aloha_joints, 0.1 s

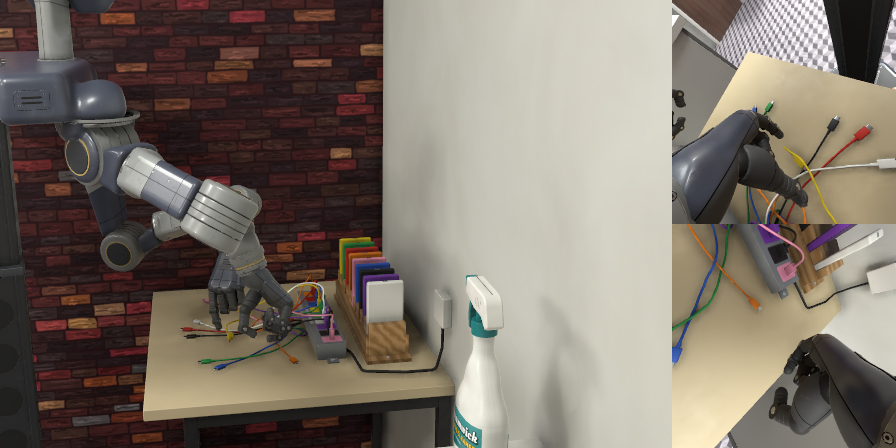R joints 59 76 -120 120 40 -81 65, 337 -243 92, -34 -31 -89, 93 0 -36, 10, tips 18 29 106, 18 65 108, 6 43 74, -10 40 66, -21 39 60. L joints -5 18 -28 93 33 -109 -86, 336 15 60, 15 19 -97, 61 76 24, 54, tips 15 1 126, 15 -93 125, 7 -44 74, -10 -40 66, -21 -39 60. Torso joints 645. Base. Camera -71 -1752 739, 34 91 -26, 94 -35 -1
[-0.079, 0.315, -0.491, 1.620, 0.584, -1.899, -1.505, 0.56, 0.015, 0.001, 0.126, 0.015, -0.093, 0.125, 0.007, -0.044, 0.074, -0.010, -0.040, 0.066, -0.021, -0.039, 0.060, 1.031, 1.325, -2.096, 2.098, 0.704, -1.413, 1.140, 0.10, 0.018, 0.029, 0.106, 0.018, 0.065, 0.108, 0.006, 0.043, 0.074, -0.010, 0.040, 0.066, -0.021, 0.039, 0.060, 0.645, 0.000, 0.000, 0.000]

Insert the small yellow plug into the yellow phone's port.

[-0.079, 0.385, -0.545, 1.541, 0.682, -1.956, -1.625, 0.45, 0.015, -0.003, 0.124, 0.016, -0.078, 0.108, 0.007, -0.044, 0.074, -0.010, -0.040, 0.066, -0.021, -0.039, 0.060, 1.031, 1.325, -2.095, 2.098, 0.705, -1.414, 1.139, 0.10, 0.018, 0.029, 0.106, 0.018, 0.065, 0.107, 0.007, 0.043, 0.074, -0.010, 0.040, 0.065, -0.020, 0.039, 0.060, 0.644, 0.000, 0.000, 0.000]
